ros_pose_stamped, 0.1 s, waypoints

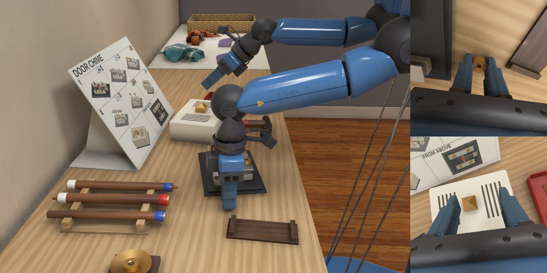R 532 -288 154, 66 -25 -71, -35 -94 0, 62. L 500 159 21, 0 0 -100, -6 100 0, 22. Base. Camera 545 879 509, 1 -91 -42, -100 0 -1
right_pose: {position: {x: 0.5319, y: -0.2882, z: 0.1541}, orientation: {x: 0.909, y: -0.163, z: 0.378, w: 0.068}}
right_gripper: {position: 0.0624}
left_pose: {position: {x: 0.5002, y: 0.1591, z: 0.0212}, orientation: {x: -0.032, y: 0.999, z: -0.001, w: 0.001}}
left_gripper: {position: 0.0218}
base: {forward: 0.0000, left: 0.0000, turn_left: 0.000}

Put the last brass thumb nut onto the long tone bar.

right_pose: {position: {x: 0.5317, y: -0.2885, z: 0.1544}, orientation: {x: 0.909, y: -0.163, z: 0.378, w: 0.068}}
left_pose: {position: {x: 0.4998, y: 0.1591, z: 0.0547}, orientation: {x: -0.175, y: 0.985, z: 0.001, w: -0.003}}
left_gripper: {position: 0.0000}
base: {forward: 0.0004, left: -0.0002, turn_left: 0.000}
